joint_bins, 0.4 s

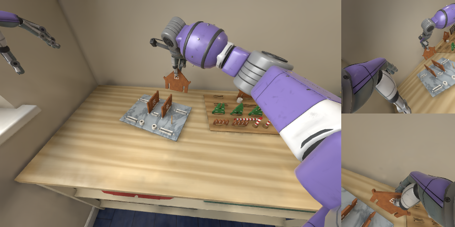R joints 107 37 -70 68 43 -88 71, 677 -313 208, 0 0 -100, 71 -70 0, 3, tips 15 38 124, 23 56 125, 6 56 125, -10 42 56. L joints 107 33 -39 70 82 -80 -21, 650 150 375, 17 -20 -97, -63 74 -26, 96, tips 15 12 123, 21 -106 124, 4 -106 125, -13 -107 122. Torso joints 427. Base. Camera 161 -35 511, 64 -30 -71, -43 -91 0

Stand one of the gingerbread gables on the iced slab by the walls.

136 91 119 102 123 117 151 0 128 128 128 128 128 128 128 128 128 128 128 128 128 128 128 128 128 128 128 255 128 128 128 128 128 128 128 128 128 128 128 128 128 128 128 128
